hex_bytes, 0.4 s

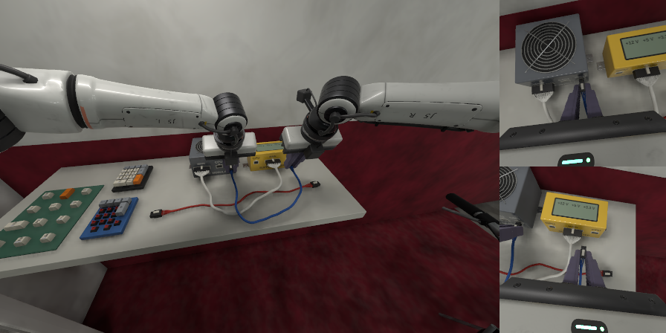R 129 307 423, -9 87 49, 99 1 17, 13. L -62 336 437, -8 87 49, 99 0 16, 13. Base. Head -6 37. Camera 386, 0 60 80, 100 0 0

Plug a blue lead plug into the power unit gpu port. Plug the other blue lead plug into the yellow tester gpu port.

800800800800800800FFB8967FF8637F0829813FF8800800800800800
